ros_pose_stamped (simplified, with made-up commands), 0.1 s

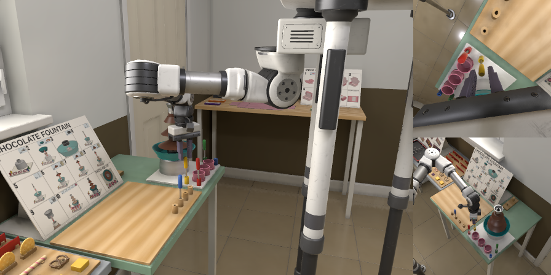R 575 -179 128, -2 -1 -100, 68 74 -2, 25. Base. Camera 176 947 562, 26 -92 -29, -96 -27 0
pose: {position: {x: 0.5750, y: -0.1792, z: 0.1282}, orientation: {x: -0.363, y: -0.932, z: 0.008, w: 0.005}}
gripper: {position: 0.0255}
base: {forward: 0.0000, left: 0.0000, turn_left: 0.000}

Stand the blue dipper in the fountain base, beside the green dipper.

pose: {position: {x: 0.5706, y: -0.1579, z: 0.1518}, orientation: {x: -0.359, y: -0.933, z: 0.007, w: 0.004}}
gripper: {position: 0.0325}
